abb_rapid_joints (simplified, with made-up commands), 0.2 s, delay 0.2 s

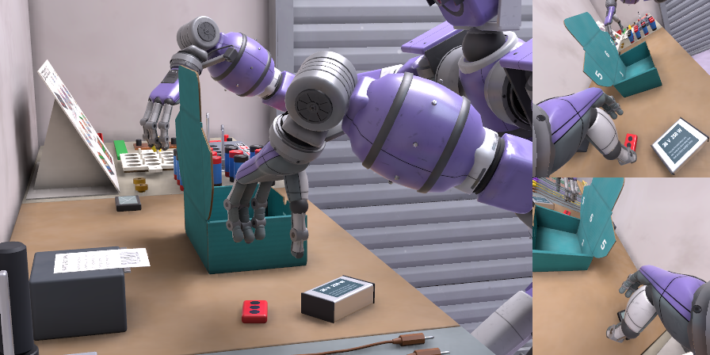R joints 98 50 -29 80 81 -92 -26, 595 -313 956, -1 0 -100, 71 70 -1, 65, tips 15 6 124, 21 87 126, 4 87 125, -13 88 122. L joints 94 58 -39 91 98 -86 -39, 541 268 919, -1 -1 -100, -40 91 0, 70, tips 15 -5 125, 21 -89 125, 4 -89 125, -13 -90 122. Torso joints 310. Base. Camera 767 1182 1197, -22 -95 -21, -97 23 -1
T_ROB_R: MoveAbsJ [97.5,50.2,-29.2,79.7,81.4,-91.7,-26.4], v10, fine, tool0;
T_ROB_R: g_MoveTo 65.5;
T_ROB_R: Set_thumb [14.9,6.4,124.0];
T_ROB_R: Set_index [21.3,87.1,125.5];
T_ROB_R: Set_middle [4.3,86.8,124.9];
T_ROB_R: Set_ring [-12.5,87.8,121.6];
T_ROB_L: MoveAbsJ [94.2,57.7,-39.4,90.6,98.5,-85.9,-39.2], v10, fine, tool0;
T_ROB_L: g_MoveTo 69.7;
T_ROB_L: Set_thumb [14.5,-4.6,124.7];
T_ROB_L: Set_index [21.4,-89.3,125.2];
T_ROB_L: Set_middle [4.1,-89.3,125.2];
T_ROB_L: Set_ring [-12.9,-90.0,121.6];
Set_torso [309.6];
Set_base [0.0,0.0,0.0];

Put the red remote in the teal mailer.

T_ROB_R: MoveAbsJ [98.2,46.7,-34.4,80.5,55.4,-84.4,11.3], v150, fine, tool0;
T_ROB_R: g_MoveTo 66.4;
T_ROB_R: Set_thumb [15.1,5.8,124.0];
T_ROB_R: Set_index [21.3,87.4,125.5];
T_ROB_R: Set_middle [4.3,87.1,124.9];
T_ROB_R: Set_ring [-12.5,88.2,121.6];
T_ROB_L: MoveAbsJ [94.4,53.5,-40.9,82.2,95.7,-85.4,-45.4], v200, fine, tool0;
T_ROB_L: g_MoveTo 72.5;
T_ROB_L: Set_thumb [14.7,-2.9,124.7];
T_ROB_L: Set_index [21.3,-90.5,125.1];
T_ROB_L: Set_middle [4.2,-90.5,125.1];
T_ROB_L: Set_ring [-12.8,-91.3,121.5];
